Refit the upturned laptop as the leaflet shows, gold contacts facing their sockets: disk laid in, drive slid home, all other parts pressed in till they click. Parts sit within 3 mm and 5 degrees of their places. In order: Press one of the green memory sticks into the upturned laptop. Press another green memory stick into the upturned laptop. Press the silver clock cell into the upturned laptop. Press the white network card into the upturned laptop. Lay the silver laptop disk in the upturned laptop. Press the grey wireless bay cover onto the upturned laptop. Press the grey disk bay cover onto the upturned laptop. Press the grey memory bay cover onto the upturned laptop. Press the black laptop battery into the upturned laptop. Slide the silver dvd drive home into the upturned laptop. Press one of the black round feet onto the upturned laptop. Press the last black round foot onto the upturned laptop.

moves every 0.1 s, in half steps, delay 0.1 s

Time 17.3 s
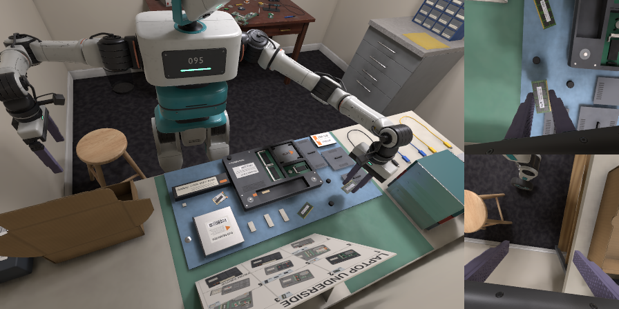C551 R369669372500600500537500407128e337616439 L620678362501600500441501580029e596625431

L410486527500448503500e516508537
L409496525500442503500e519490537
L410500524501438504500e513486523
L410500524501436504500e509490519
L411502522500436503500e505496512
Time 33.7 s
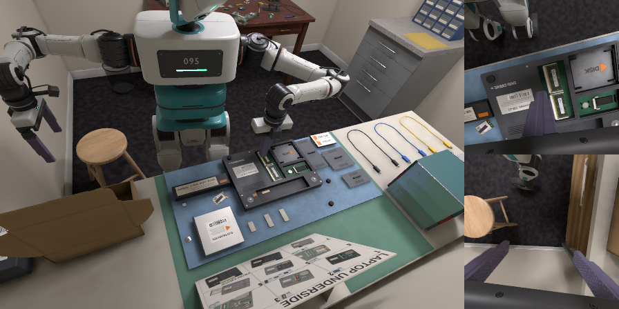C551 R359669385500600500526500403128e335617455 L541673387500600500597500526000e601619431

B500500450
B500500463
B500500481
R501500498 L502500501
hold
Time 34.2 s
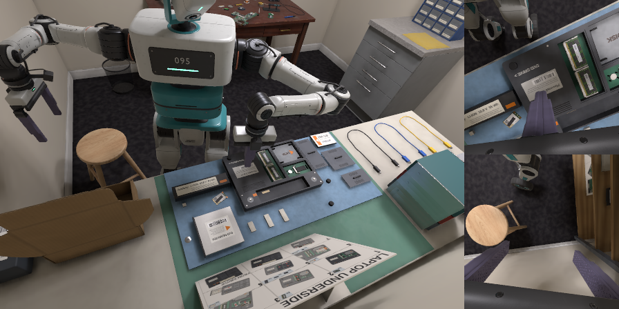C551 R348669404500600499509499400128e336617477 L528673376500600500600500509000e594619409

L502500501
R500502500
hold
hold
L498500496500500500529
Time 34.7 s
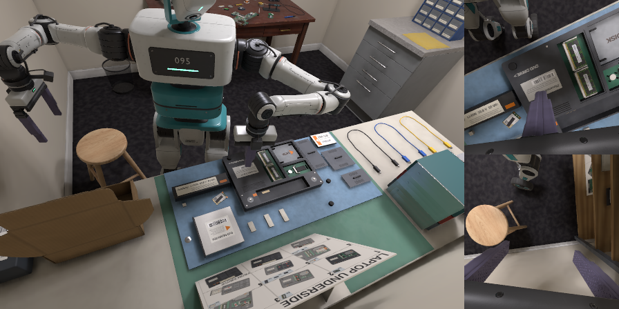C551 R348670403500600500510500400128e336617476 L528673377500600500600500510000e594619410

L489500484
L476500467500498500500
L457502444500494500500
L442502426500492500500
L435502417500490500500
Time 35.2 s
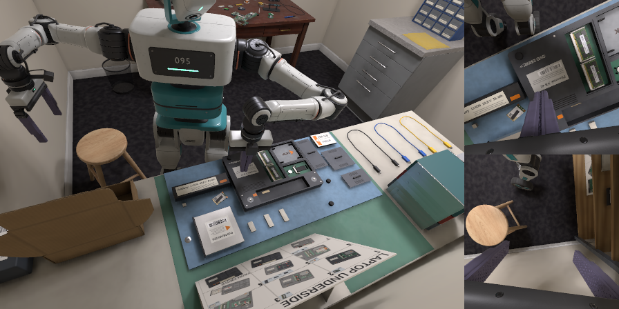C551 R348669404500600500510500400128e336616476 L523673369500600500599500512012e589621402

L434502415498486499500
L434502415497486501500
L433502414497486501500
L433502414497486501500
L434504415497486501500
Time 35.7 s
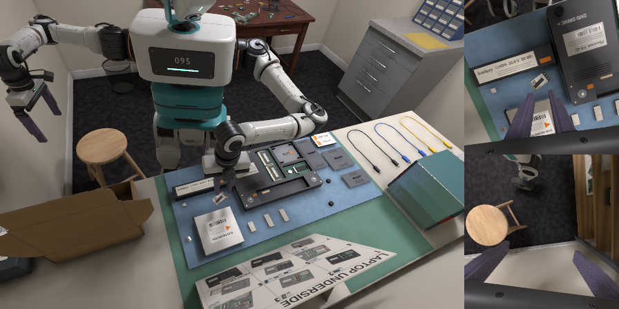C551 R348669404500600500510500400128e336616476 L503674343500600501597499525029e562621381

L434506415497486501500
L434508415497488501500
L437516418497490501500
L446522426496492500500
L462528450
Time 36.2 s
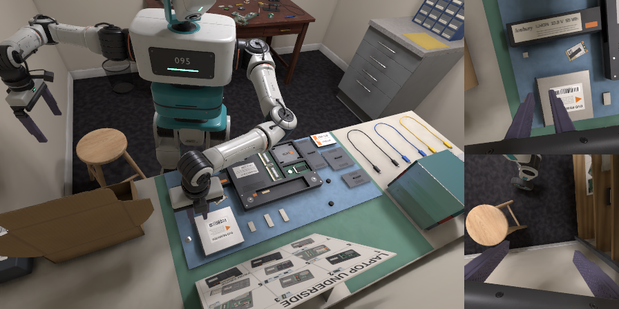C551 R348670404500600500510500400128e336616476 L485677321501600502593499536029e534618372

L480528472
L494518487
hold
L501500498499500502500
hold
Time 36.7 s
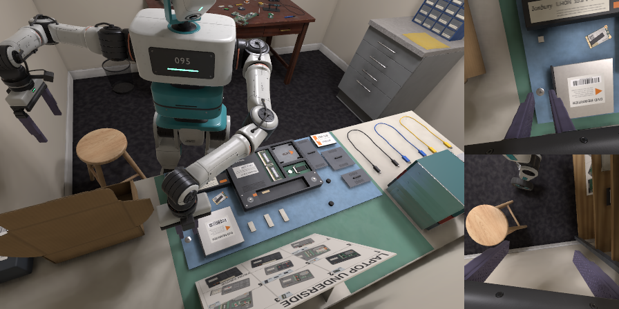C551 R348670404500600500510500400128e336616476 L481682315501600500593499537029e529619372

L498502499499500502505
L498516496
L499530495
L498540496
L498542496
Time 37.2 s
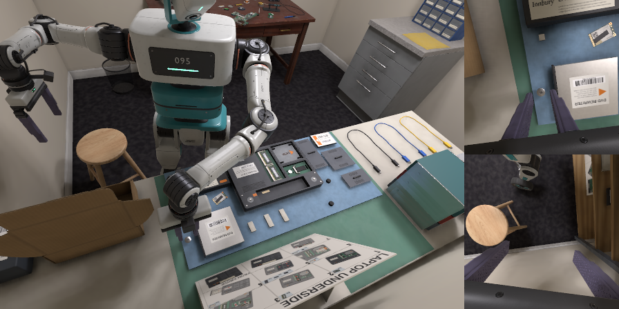C551 R348670404500600500510500400128e336617476 L481685314500600500593500537034e529620373

L499534497
L500524500
L500512500
hold
L500500500
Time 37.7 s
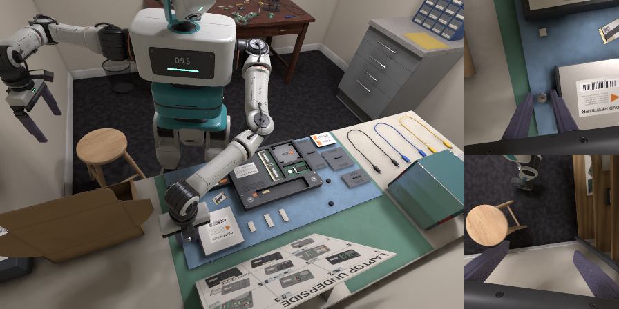C551 R348670404500600500510500400128e336617476 L481693314500600500593500537034e527624373

L500500500500500500478
hold
hold
hold
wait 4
L499492502
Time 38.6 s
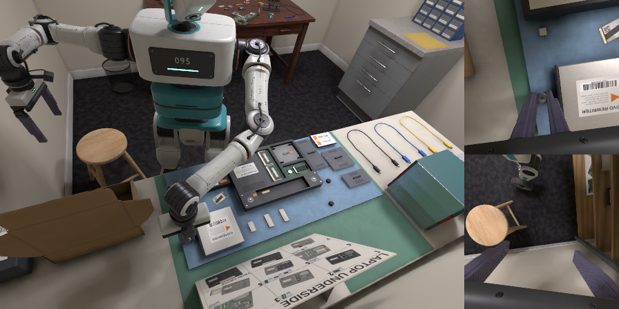C551 R348670404500600500510500400128e336617476 L481693314500600500593500537018e527624373

L498486508
L493488524
L490494536
L494504529
L496512514
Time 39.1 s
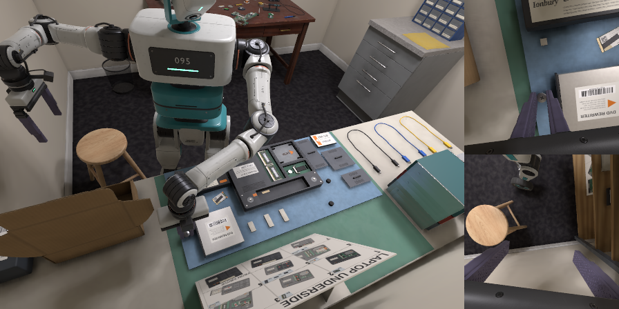C551 R348670404500600500510500400128e336617476 L479691319500600499593500537018e531624373

L497512505
L499506502500500500511
L501502498
L501502498
hold
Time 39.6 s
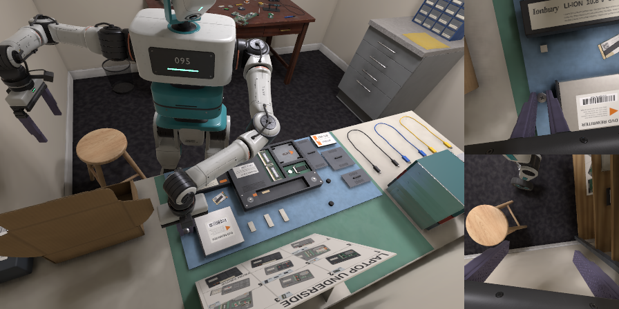C551 R348670404500600500510500400128e336616476 L479693320500600500593500537024e532625374

hold
hold
L501500498500500500482
L503500499
hold
hold
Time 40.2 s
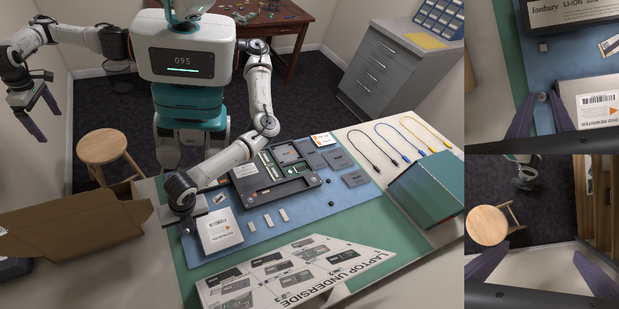C551 R348670404500600500510500400128e336617476 L479693320500600500593500537024e532625374

hold
hold
hold
L501500498500500500504
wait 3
L499482502
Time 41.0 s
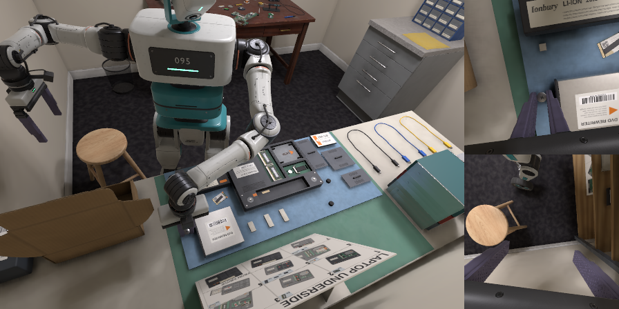C551 R348670404500600500510500400128e336617476 L479693320500600500593500537018e532625374

L501460503
L512438507500498500500
L528426516503494499500
L551436532503486499500
L568456545502478501500
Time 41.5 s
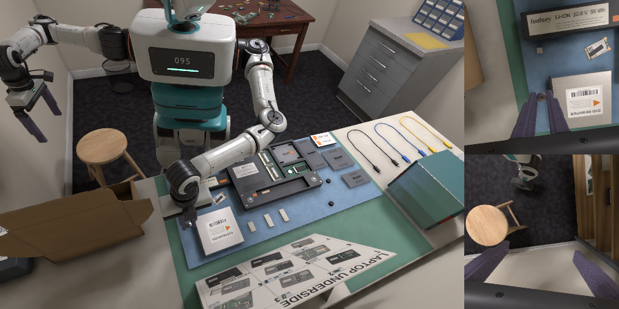C551 R348670404500600500510500400128e336616476 L482681322500600500592500539018e537620373

L580474552502470501500
L584488555503464499500e588516532
L584496555503460499500e584512536
L584500555503456499500e587492542
L583502556503454499500e584486547
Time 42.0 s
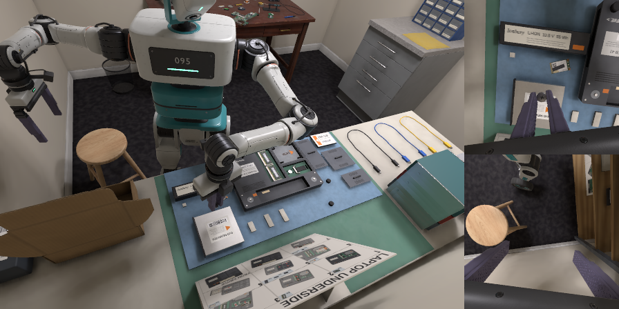C551 R348670404500600500510500400128e336617476 L503673336500600499577501564018e563621381

L581502555503452499500
L582504553503450499500
L582502553502448501500
L582500553502448501500
L582502553503450499500
